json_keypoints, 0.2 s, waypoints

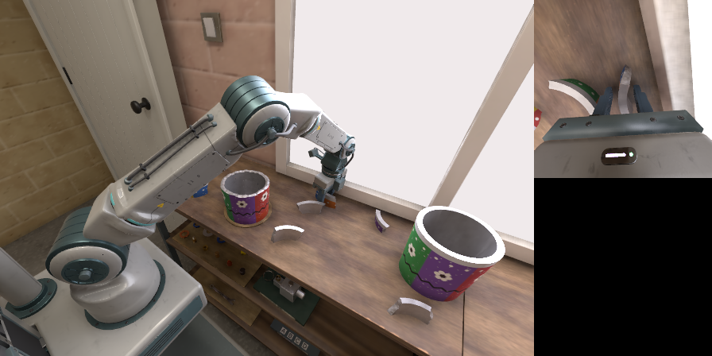R 638 -206 21, 2 8 -100, 98 -20 1, 38. Camera 35 -432 579, 63 50 -60, 61 -80 -2
{"arm": {"points": [635.1, -215.9, 140.7, 609.5, -200.6, 20.9, 666.0, -212.2, 21.2]}}

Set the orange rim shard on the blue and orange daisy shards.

{"arm": {"points": [635.1, -215.9, 142.7, 628.0, -204.4, 23.0, 647.6, -208.4, 23.1]}}
